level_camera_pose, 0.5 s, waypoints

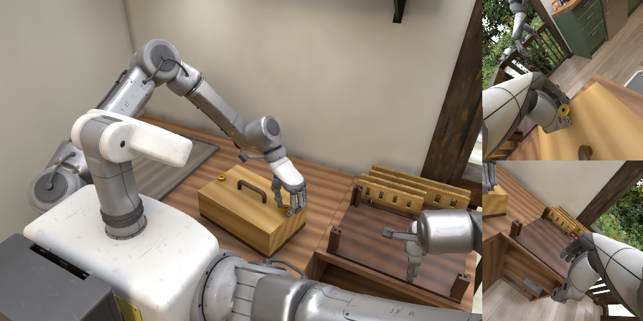R 377 690 580, 0 100 0, 41 0 91, 70, tips 12 8 134, 25 94 136, 6 94 135, -11 94 131. L 117 738 823, -1 100 0, -69 0 72, 24, tips 15 -30 134, 25 -71 136, 7 -71 136, -11 -64 131. Base. Camera 866, -1 57 82, 100 2 0
R594672395500600500541500591070t500500500i500500500m500500500r500500500 L529685456499600500431500572024t500500500i500500500m500500500r500500500 B500500500

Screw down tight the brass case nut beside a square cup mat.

Rt500499500 L529684456500600500402500479031t499504500i500497500m500496500r500492500
